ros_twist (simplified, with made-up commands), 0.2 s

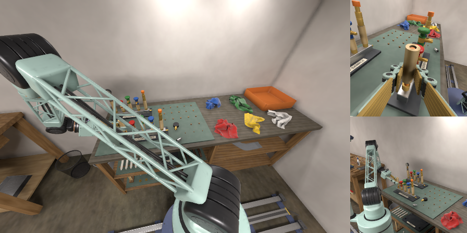R 733 2 143, -32 -84 -44, -93 36 0, 28. Base. Head -45 41. Camera 39 150 766, 53 -53 -66, -71 -70 0

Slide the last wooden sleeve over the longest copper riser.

twist: {linear: {x: -0.001, y: -0.001, z: -0.067}, angular: {x: 0.00, y: 0.00, z: 0.00}}
gripper: {position: 0.000}
cmd_vel: {linear: {x: 0.000, y: 0.000}, angular: {z: 0.00}}
head: {pan: 0.00, tilt: 0.00}
